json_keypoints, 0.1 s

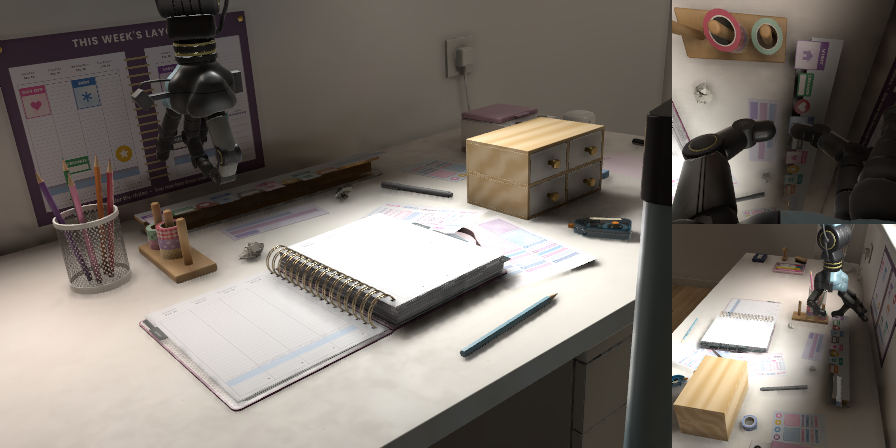R 705 -196 88, 7 -2 -100, 97 -23 8, 17, tips 0 -22 158, 30 125 157, 0 18 160, -30 124 157. Base. Camera -101 385 361, 65 -68 -36, -74 -66 -9
{"arm": {"points": [696.3, -193.6, 207.9, 687.1, -192.0, 86.9, 722.7, -200.4, 89.6], "thumb": [0.0, -22.5, 158.2], "index": [30.3, 124.6, 156.7], "middle": [0.0, 17.6, 159.9], "ring": [-30.3, 124.3, 156.9]}, "base": [0.0, 0.0, 0.000]}

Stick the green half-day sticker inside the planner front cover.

{"arm": {"points": [711.7, -177.2, 200.6, 705.1, -176.2, 79.8, 735.4, -183.6, 82.1], "thumb": [0.0, -21.0, 157.6], "index": [30.3, 124.1, 157.7], "middle": [0.0, 15.0, 159.0], "ring": [-30.3, 123.8, 157.3]}}
